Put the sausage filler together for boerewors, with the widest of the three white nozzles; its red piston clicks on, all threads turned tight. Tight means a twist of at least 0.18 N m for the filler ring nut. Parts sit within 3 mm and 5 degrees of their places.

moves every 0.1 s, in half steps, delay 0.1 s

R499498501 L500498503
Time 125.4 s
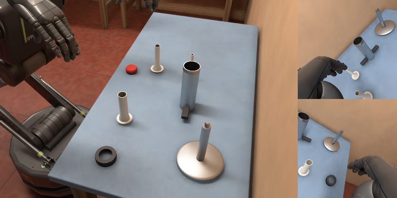C543 R443587395500600500587500451096t515488623i521606624m504606625r487607622l472604602e361575371 L487593463500600500413500550096t515512623i521394624m504394625r487393622l472396602e485571549

E507491
E523472
E539452
E542448
E531462
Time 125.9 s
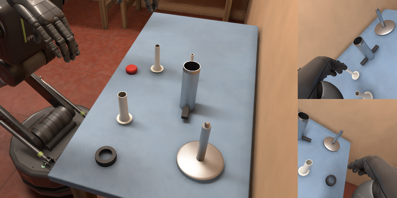C543 R443587394500600500587500451096t515488623i521606624m504606625r487607622l472604602e361575371 L487593463500600500413500550096t515512623i521394624m504394625r487393622l472396602e485571549

hold
hold
hold
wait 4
Lr500502501
Li501500500m501500500r500525500l501510505
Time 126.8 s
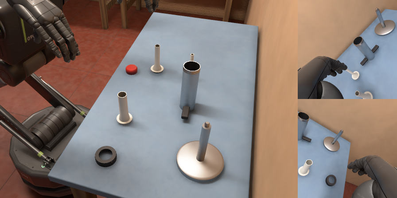C543 R443587394500600500587500451096t515488623i521606624m504606625r487607622l472604602e361575371 L487593463500600500413500550096t515512623i521394624m504394625r487393622l472396602e485571549

Li502500500m502500500r501555484l504540505
Li502500500r502558458l507562483
Lr502536447l506550456
Ll503522457
Ll500501478
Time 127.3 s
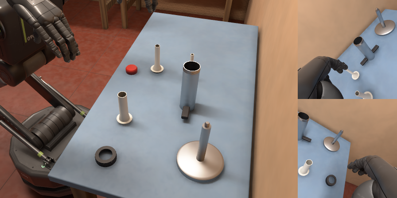C543 R443587394500600500587500451096t515488623i521606624m504606625r487607622l472604602e361575371 L487593463500600500413500550096t515512623i523394624m506394625r489459582l478460585e485571549

Lr500499497l500500494
L497504502500498500500t500497501i500506501m500503500r500500499l500499496
L492532505500488500500t500491501i500512501m500509500
L486562509500476500500t500488501i501514501m500512500
L483584511500468500500t500488500i501511500m500512500
